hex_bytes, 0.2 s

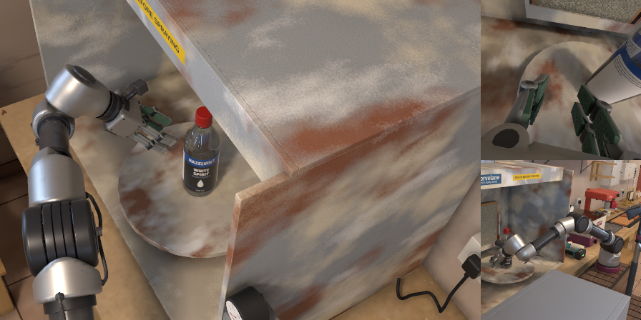R -74 1135 940, 69 70 18, 26 0 -97, 49. Camera 1283, 7 79 61, 100 -9 0

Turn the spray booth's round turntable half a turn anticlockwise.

7A36FF9478457437CAEBC
